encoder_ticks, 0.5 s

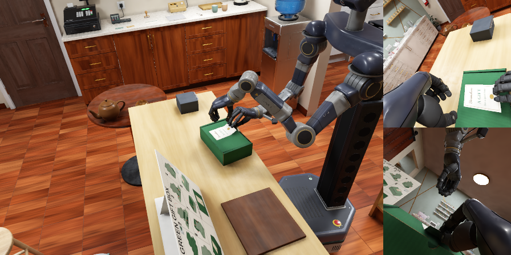R joints 55 14 -98 91 -102 -23 114, 542 21 99, 82 32 -47, 44 17 88, 0, tips 15 37 124, 21 47 125, 5 49 125, -13 48 122, -27 49 110. L joints 13 60 -29 79 38 -93 -6, 605 97 204, 0 0 -100, -84 54 0, 30, tips 15 -24 124, 21 -69 126, 4 -70 125, -12 -70 122, -27 -72 109. Torso joints 611. Base. Camera 789 1099 914, -3 -80 -60, -99 10 -7
2679,2207,938,3086,887,1786,3345,0,15,37,124,21,47,125,5,49,125,-13,48,122,-27,49,110,2192,2731,1721,2941,2475,984,1983,30,15,-24,124,21,-69,126,4,-70,125,-12,-70,122,-27,-72,109,611,0,0,2048

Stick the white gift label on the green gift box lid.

2636,2153,1014,3101,911,1805,3263,0,17,49,120,20,39,122,4,46,123,-13,45,121,-27,49,110,2179,2717,1713,2928,2472,1010,1972,30,15,-24,124,21,-70,126,4,-69,125,-12,-69,122,-27,-72,109,610,0,0,2048
